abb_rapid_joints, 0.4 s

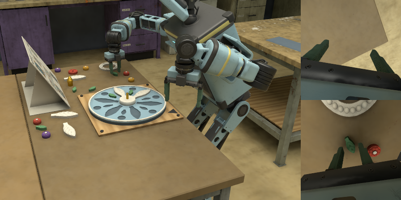R joints 113 76 -91 124 85 -86 -52, 402 -358 29, -1 0 -100, -98 -18 1, 39. L joints 156 78 -103 98 -79 112 -115, 422 496 242, 0 0 -100, -69 72 0, 110. Torso joints 384. Base. Camera 1000 1500 835, -36 -81 -46, -92 40 1
T_ROB_R: MoveAbsJ [112.8,75.8,-90.7,124.2,85.5,-86.0,-51.6], vmax, fine, tool0;
T_ROB_R: g_MoveTo 38.7;
T_ROB_L: MoveAbsJ [156.1,78.1,-103.0,98.4,-78.8,112.4,-114.7], vmax, fine, tool0;
T_ROB_L: g_MoveTo 110.0;
Set_torso [384.1];
Set_base [0.0,0.0,0.0];

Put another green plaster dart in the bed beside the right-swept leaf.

T_ROB_R: MoveAbsJ [112.8,75.6,-92.5,124.0,84.3,-84.3,-51.6], vmax, fine, tool0;
T_ROB_L: MoveAbsJ [156.2,78.1,-102.9,98.3,-78.8,112.5,-114.7], vmax, fine, tool0;
